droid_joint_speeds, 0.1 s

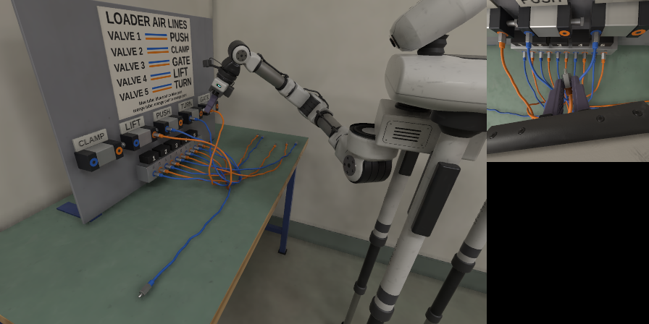R joints 56 101 -57 95 91 -95 26, 798 -42 266, 47 14 -87, 28 -96 -1, 14. Torso joints 558. Base. Camera 304 758 503, 36 -82 -44, -91 -41 2

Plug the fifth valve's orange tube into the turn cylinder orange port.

[0.22, -0.05, -0.09, -0.18, -0.22, 0.01, 0.01, 1.00, 0.004, 0.000, 0.000, 0.00]
